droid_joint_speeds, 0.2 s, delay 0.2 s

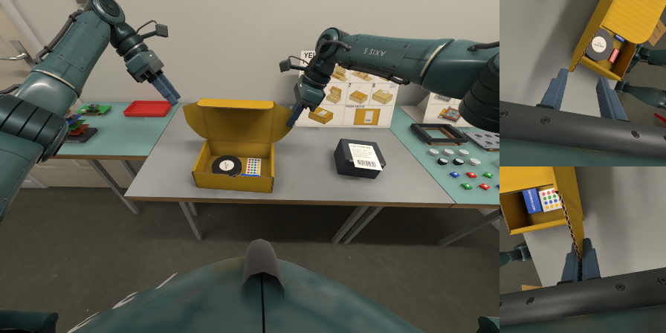R joints 103 19 -108 55 -55 76 -58, 602 -96 961, -1 32 -95, 100 -2 -1, 2. L joints 86 29 -49 45 88 -108 -56, 603 246 1028, -2 -49 -87, -96 -23 15, 41. Torso joints 334. Base. Head 3 46. Camera 110 4 1263, 70 3 -72, 5 -100 0

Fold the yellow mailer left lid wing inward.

[0.02, 0.00, -0.02, 0.00, 0.03, 0.00, -0.01, 1.00, 0.11, 0.00, -0.27, 0.00, 0.07, 0.07, -0.22, 0.59, -0.007, 0.000, 0.000, 0.00, 0.00, 0.00]
